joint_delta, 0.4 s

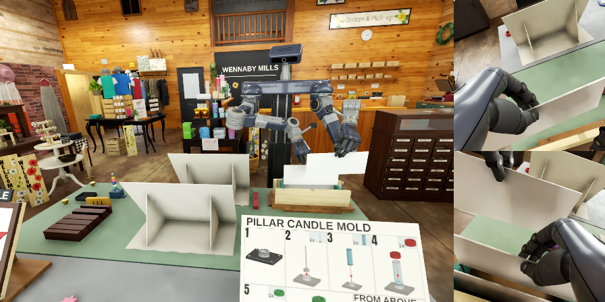R joints 10 82 -104 109 29 -76 122, 435 91 1053, 11 38 -92, 99 -7 9, 0, tips 14 41 124, 24 53 125, 6 53 125, -10 43 56, -22 42 51. L joints 31 42 -29 110 33 -101 30, 514 175 1143, 3 -34 -94, -100 -7 -1, 0, tips 15 -42 124, 23 -54 125, 6 -53 125, -10 -43 56, -22 -42 51. Torso joints 697. Base. Camera 1434 -184 1446, -94 -13 -30, -13 99 -3

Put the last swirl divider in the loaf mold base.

R508493492503492504500500t506536480i495484492m499480488r500500500l500500500 Lt506463479i496519491m498519488r500500500l500500500 B500500500
